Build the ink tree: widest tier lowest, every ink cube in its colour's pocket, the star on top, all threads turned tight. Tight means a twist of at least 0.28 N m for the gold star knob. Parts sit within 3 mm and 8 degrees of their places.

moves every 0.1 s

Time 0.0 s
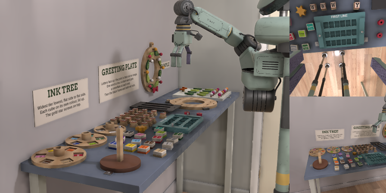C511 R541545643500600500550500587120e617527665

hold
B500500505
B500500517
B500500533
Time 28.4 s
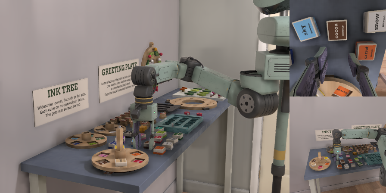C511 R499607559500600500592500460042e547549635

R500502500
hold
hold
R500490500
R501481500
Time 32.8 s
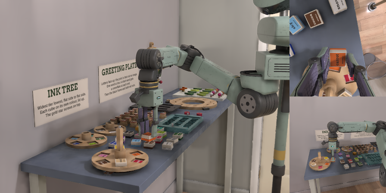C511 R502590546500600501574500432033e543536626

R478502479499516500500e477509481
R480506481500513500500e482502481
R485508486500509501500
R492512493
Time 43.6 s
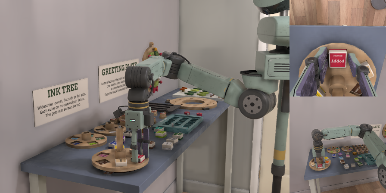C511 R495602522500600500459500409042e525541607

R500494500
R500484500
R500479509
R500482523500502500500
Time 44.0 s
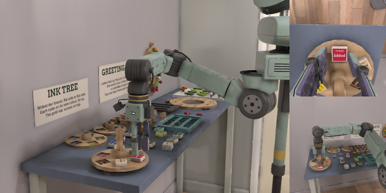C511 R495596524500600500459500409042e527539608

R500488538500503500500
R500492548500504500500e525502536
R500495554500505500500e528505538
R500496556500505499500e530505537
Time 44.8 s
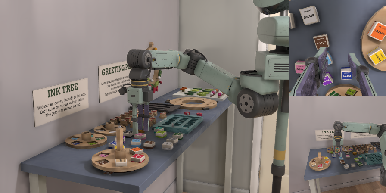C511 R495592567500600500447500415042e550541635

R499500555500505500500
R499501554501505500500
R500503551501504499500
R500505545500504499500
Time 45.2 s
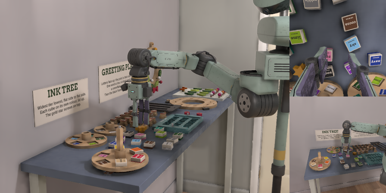C511 R495593587500600500442500418042e564544644

R500507534
R500509519501501500500
R499508508e502507503
R500505502
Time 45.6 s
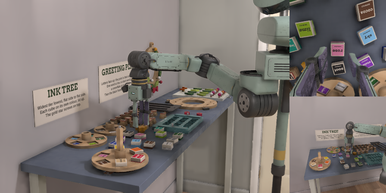C511 R495596597500600500440500420042e569547647

hold
hold
hold
R499507500
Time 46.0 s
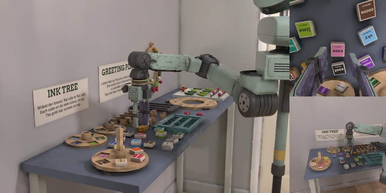C511 R495596597500600500440500420042e569547647

R498515501
R499520501500501500500
R500521501
R500517500
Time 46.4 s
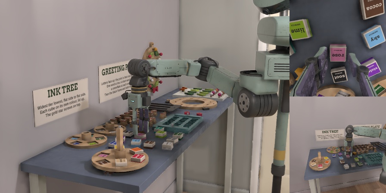C511 R494605597500600500440500420042e568550648

R499512500
hold
hold
hold
R501500500500500500476
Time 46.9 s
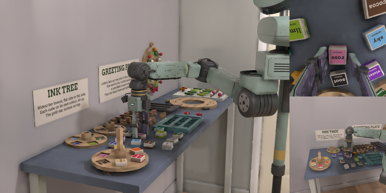C511 R494607597500600500440500420042e568552648

hold
R500500500
hold
hold
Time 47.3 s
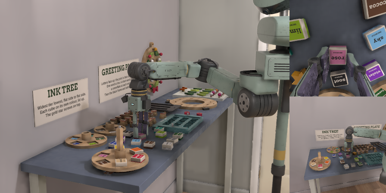C511 R494607597500600500440500420034e568552648

hold
hold
hold
R500494500
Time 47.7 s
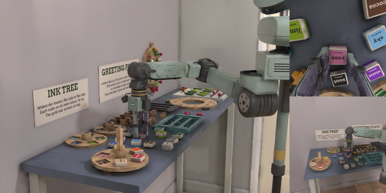C511 R494607597500600500440500420034e568552648

R500483500
R499473498
R498469495500499500500
R492471484500498500500
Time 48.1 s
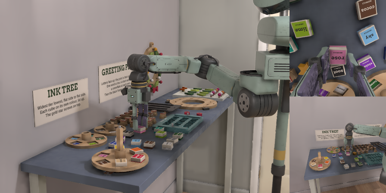C511 R494599597500600500440500420033e568547647

R484478468500497500500
R478485455500495500500
R476491451500494500500
R476495451500494500500
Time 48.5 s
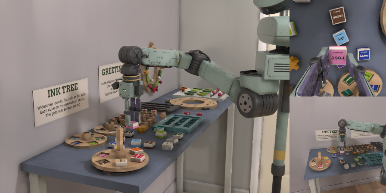C511 R486590580501600500445501416033e553542638

R476498451500495501500e461498469
R476499449499495501500e462501467
R476501450499495501500e464502465
R476502450500494501500
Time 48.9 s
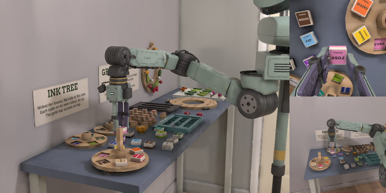C511 R476589559501600500452500412033e537541624

R476504450500494501500
R477506453500495501500
R479508457499496501500
R485510470
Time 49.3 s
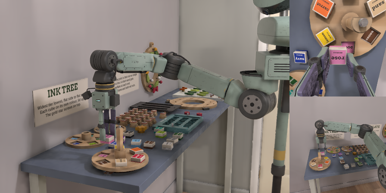C511 R466592539500600500459500409033e525542607

R492513485500499501500
R497511496
hold
hold
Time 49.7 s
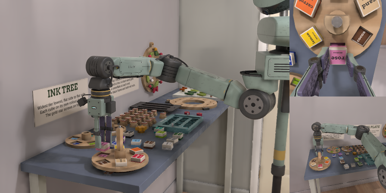C511 R464596535500600500459500409033e523544603

hold
hold
R500507500
R500512500500500499500
R500513500
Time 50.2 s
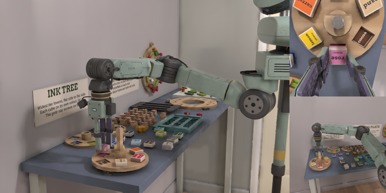C511 R464598535500600500459500409033e522545604

R499510500
R500507500
R500506500
hold
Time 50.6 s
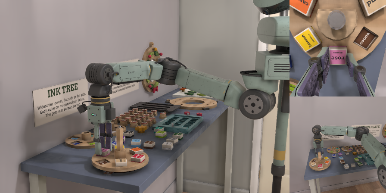C511 R464601535500600500459500409033e522547604

hold
hold
R500500500500499500510
R500500500500499500508
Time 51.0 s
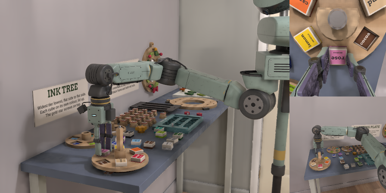C511 R464602535500600500460500408035e522547604

R500500500500500500500
hold
R501495501
R502486501
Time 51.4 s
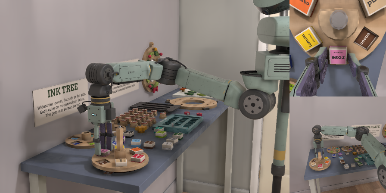C511 R464600535500600500460500408042e522547604

R509481508
R520483519500499500500
R531489529
R537492534500498500500
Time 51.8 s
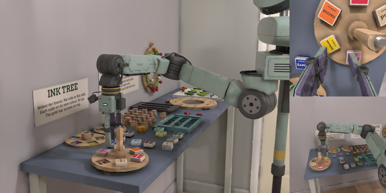C511 R473594544500600500461500408042e528543612

R539494536500498500500e531499541
R541496538500498499500
R541498538500498499500
R541499537500498499500
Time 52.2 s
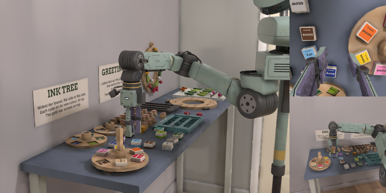C511 R490593559499600500464500407042e542542629

R539501535500498499500
R534504531500498499500
R525507523
R515509513
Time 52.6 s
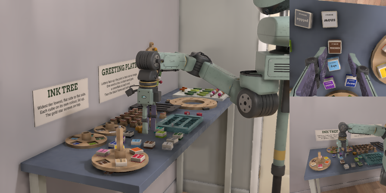C511 R503594571499600500465499406042e558544641

R506509505
hold
hold
hold
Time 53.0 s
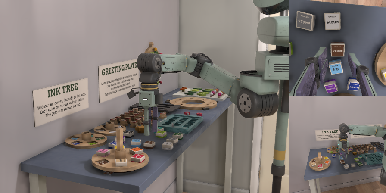C511 R504596571500600500465500406042e559545642

R499507501
R498515501
R498521501
R499522501
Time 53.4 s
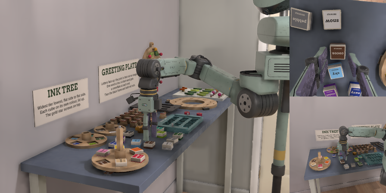C511 R503603572500600500465500406042e558548643

R500518500
R500512500
R500506500
hold
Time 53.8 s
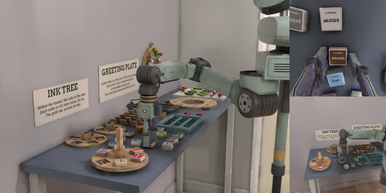C511 R503607572500600500465500406042e558550643

hold
R500500500500500500476
hold
hold
hold
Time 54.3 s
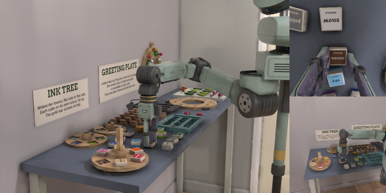C511 R503607572500600500465500406034e558550643

hold
hold
hold
hold
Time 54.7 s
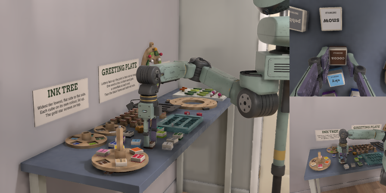C511 R503607572500600500465500406034e558550643

R500498500
R500489500e500499500
R499479499500499500500
R492472494500495500500
